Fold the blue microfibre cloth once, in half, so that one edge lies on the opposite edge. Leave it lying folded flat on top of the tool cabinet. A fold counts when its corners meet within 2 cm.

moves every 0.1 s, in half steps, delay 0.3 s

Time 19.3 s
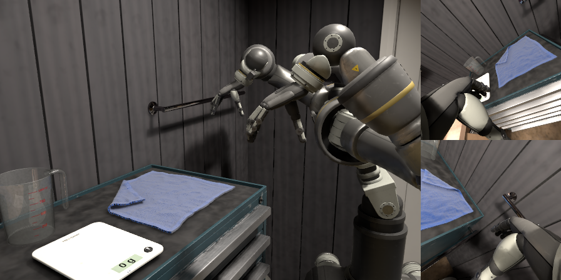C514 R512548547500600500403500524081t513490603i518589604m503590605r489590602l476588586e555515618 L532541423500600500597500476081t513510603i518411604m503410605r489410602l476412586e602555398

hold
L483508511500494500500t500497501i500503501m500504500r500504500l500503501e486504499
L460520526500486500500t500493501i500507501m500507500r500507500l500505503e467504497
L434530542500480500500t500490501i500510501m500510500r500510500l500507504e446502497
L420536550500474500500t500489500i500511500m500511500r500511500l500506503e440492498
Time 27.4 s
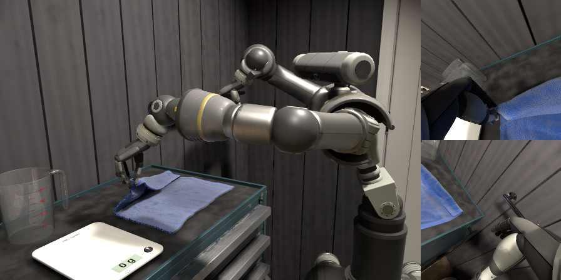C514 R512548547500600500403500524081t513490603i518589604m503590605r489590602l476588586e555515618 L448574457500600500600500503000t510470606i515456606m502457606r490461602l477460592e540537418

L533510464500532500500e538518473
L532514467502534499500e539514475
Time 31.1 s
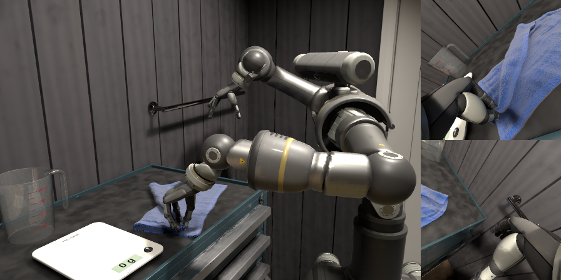C514 R508550542500600500402500519081t513492604i518586605m503587605r490587602l476586587e552517615 L481591432500600500594500467000t511470606i514456606m502457606r490461602l477460592e576555399

R432542432499478503500t500511500i500489500m500489500r500489500l500491502 L500500500
R432542432499478503500t500506500i500490500m500490500r500494500l500492501
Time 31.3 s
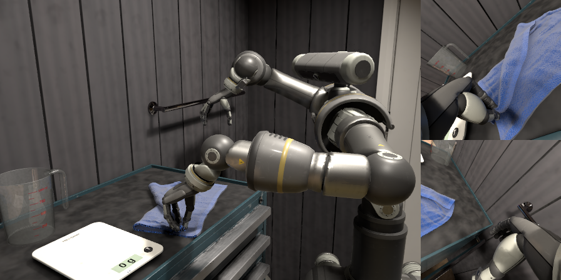C514 R501555536501600500401501512067t513499605i518579606m503580605r490580602l476581589e547520609 L480592432500600500594500467000t511470606i514456606m502457606r490461602l477460592e576555399

R433544434500476500500t500504500i500496500m500495500r500495500l500494500
R433544434500478500500t500503500i500497500m500496500r500496500l500496500
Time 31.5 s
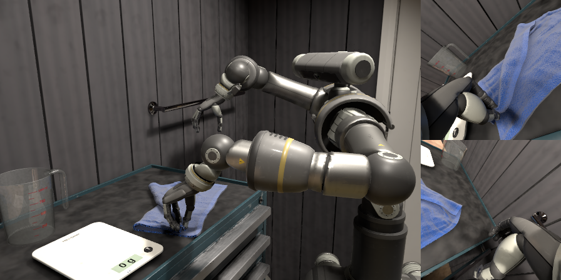C514 R494559529501600500400501504055t513506605i518573606m503573605r490573602l477576591e543523603 L481591432500600500594500467000t511470606i514456606m502457606r490461602l477460592e576555399

R434548436498480501500t500503500l500497500
R437552438499484503500t500503500i500496500
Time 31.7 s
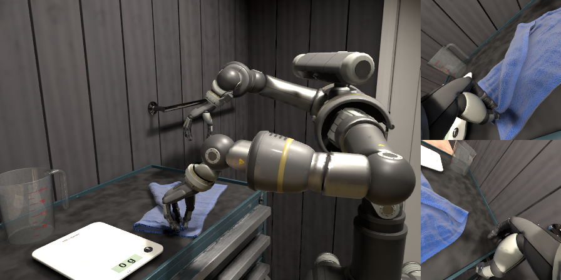C514 R487564521500600500400500495042t513511605i518566606m503567605r490567602l477571592e540527597 L480591432500600500594500467000t511470606i514456606m502457606r490461602l477460592e576555399

R442558443499490503500t501514498i500492499m500496499
R447562449t500501500i500499500m500500499
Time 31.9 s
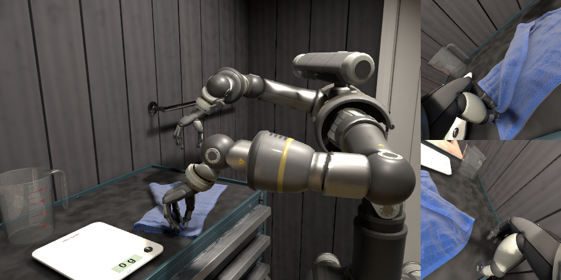C514 R479568514501600501401501487039t513513605i518564606m503564605r490565602l477567592e537531589 L481591432500600500594500467000t511470606i514456606m502457606r490461602l477460592e576555399

R459562461i500502500m500501500
R471554472
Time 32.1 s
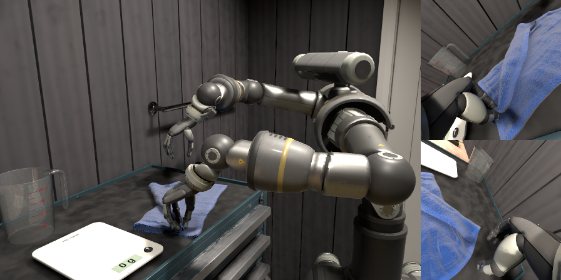C514 R472574507500600500402500480036t513514605i518563606m503563605r490564602l477566592e535535581 L480591432500600500594500467000t511470606i514456606m502457606r490461602l477460592e576555399

R486532487
R495512496i500501500
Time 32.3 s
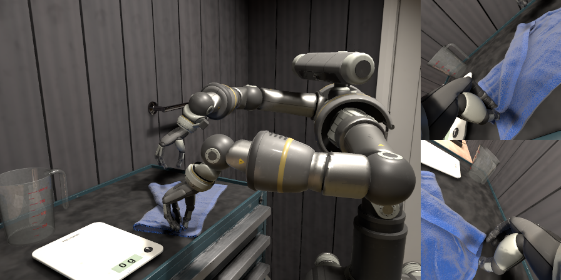C514 R467581501500600500402500478026t513521604i518559605m503561605r490563602l477566592e534540573 L480591432500600500594500467000t511470606i514456606m502457606r490461602l477460592e576555399

hold
hold
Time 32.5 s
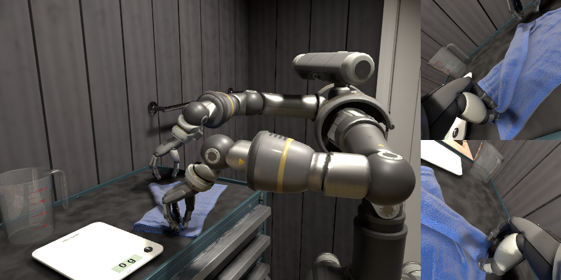C514 R463587498500600500402500479033t513517604i518562605m503563605r490563602l477566592e534544567 L480591432500600500594500467000t511470606i514456606m502457606r490461602l477460592e576555399

R503514501
R503526501
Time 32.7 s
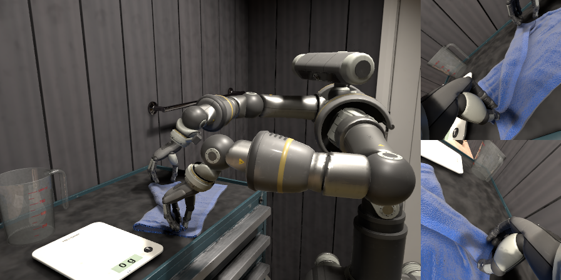C514 R463588498500600500402500479035t513516605i518563605m503563605r490563602l477566592e534544566 L481591432500600500594500467000t511470606i514456606m502457606r490461602l477460592e576555399

R501526502
R500518500
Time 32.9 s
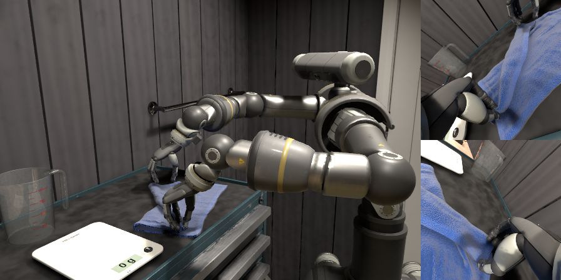C514 R463589498500600500402500479035t513516605i518563605m503563605r490563602l477566592e534545566 L481591432500600500594500467000t511470606i514456606m502457606r490461602l477460592e576555399

hold
R502502499
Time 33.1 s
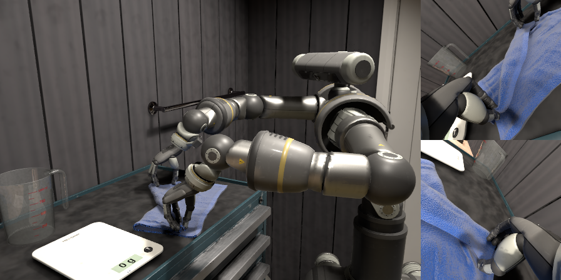C514 R463592498500600500402500479035t513516605i518563605m503563605r490563602l477566592e534546567 L480591432500600500594500467000t511470606i514456606m502457606r490461602l477460592e576555399

hold
hold
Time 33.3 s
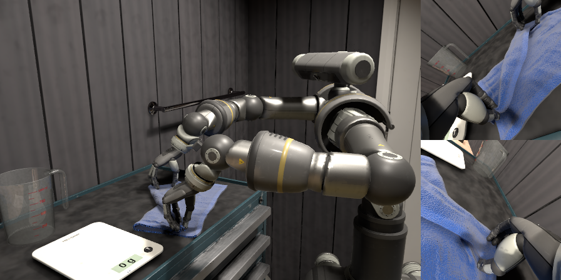C514 R463593498500600500402500479035t513516605i518563605m503563605r490563602l477566592e533547567 L480591432500600500594500467000t511470606i514456606m502457606r490461602l477460592e576555399

R497500499t500502500i500498500m500498500r500498500l500499500
R495500498t500505500i500495500m500495500r500495500l500496500
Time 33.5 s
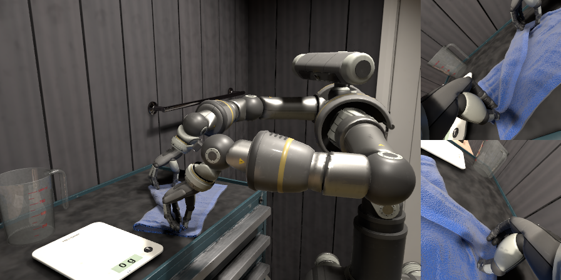C514 R463593498499600500402499479035t513516605i518563605m503563605r490563602l477566592e533547567 L481591432500600500594500467000t511470606i514456606m502457606r490461602l477460592e576555399

R493500499i500495500r500495500
R493500499t500505500i500495500m500495500r500495500l500495500
R495500498t500504500i500495500m500495500r500495500l500495500
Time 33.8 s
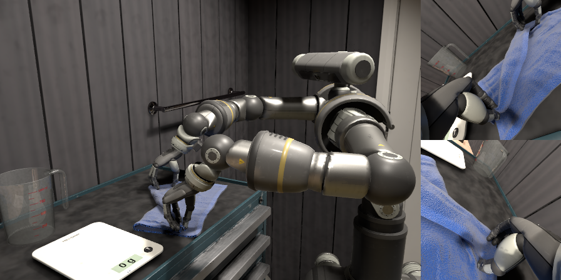C514 R463593498500600500402500479034t513516605i518563605m503563605r490563602l477565592e533547567 L481591432500600500594500467000t511470606i514456606m502457606r490461602l477460592e576555399

R495500498t500504500i500495500m500495500r500495500l500495500
R493500499t500504500i500495500m500495500r500495500l500495500
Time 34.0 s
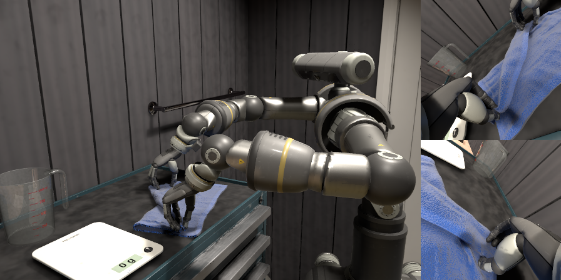C514 R462593498500600500402500479028t513519605i518559605m503559605r490560602l477563592e534547566 L480591432500600500594500467000t511470606i514456606m502457606r490461602l477460592e576555399

R493500499t500504500i500494500m500495500r500495500l500495500
R493500499t500505500i500494500m500495500r500495500l500495500
